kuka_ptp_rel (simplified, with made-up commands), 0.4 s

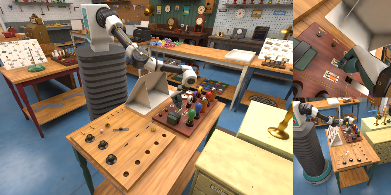R joints 14 50 53 63 -94 -139, 287 -615 30, 12 -28 -95, -32 90 -30, 0, tips 14 39 125, 17 49 125, 6 44 69, -10 41 61, -21 40 55. Torso joints 445. Base. Camera -324 -1220 597, 44 74 -51, 86 -50 1

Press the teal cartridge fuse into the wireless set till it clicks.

PTP_REL {A1 -2.36, A2 1.92, A3 4.01, A4 2.75, A5 -0.82, A6 2.39}
SET_thumb({thumb_x -0.2, thumb_y -8.9, thumb_z 1.4})
SET_index({index_x -1.3, index_y 9.3, index_z 3.3})
SET_middle({middle_x 0.0, middle_y 0.0, middle_z 2.1})
SET_ring({ring_x 0.1, ring_y 0.2, ring_z 1.4})
SET_little({little_x -0.4, little_y 0.1, little_z 1.4})
